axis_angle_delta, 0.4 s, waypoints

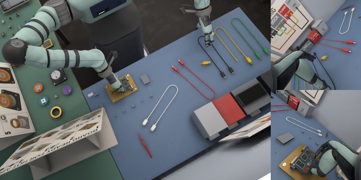R 496 -133 37, 0 17 -99, 100 -2 0, 6, tips 15 26 90, 15 53 92, 5 36 61. L 492 305 104, -1 0 -100, -100 0 1, 81, tips 13 10 103, 18 -89 104, 3 -90 105. Base. Camera 846 -132 1000, -29 5 -95, 46 88 -10

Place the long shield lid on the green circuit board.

right position: -0.5 -0.4 0.1; rotation: 0.03 1.00 0.00 2.7; gripper: 0.5; thumb: 0.0 0.1 0.1; index: 0.0 -0.1 0.0; middle: 0.0 0.0 0.1
left position: 0.0 0.0 0.0
base: 0.0 0.0 0.0
